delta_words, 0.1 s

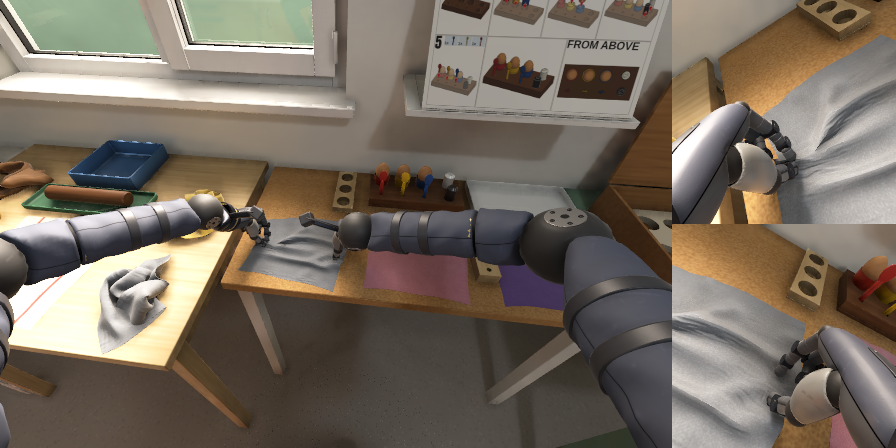R 3 603 487, -21 98 1, 18 3 98, 9, tips 16 30 124, 20 64 126, 6 43 74, -10 40 66, -21 39 60. L -194 602 524, 20 98 -6, -18 -2 -98, 0, tips 15 -38 125, 21 -51 122, 6 -44 74, -10 -40 66, -22 -39 60. Base. Head 6 46. Camera 617, 0 72 70, 100 0 0

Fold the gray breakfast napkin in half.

R right 1 down 4 away 1 tipnear 2 open 8t500496500i500506502m500500499r500500499l500500499 L left 1 down 5 tipaway 0t502495499i499507497m499500500r500500500l500500500 B500500500
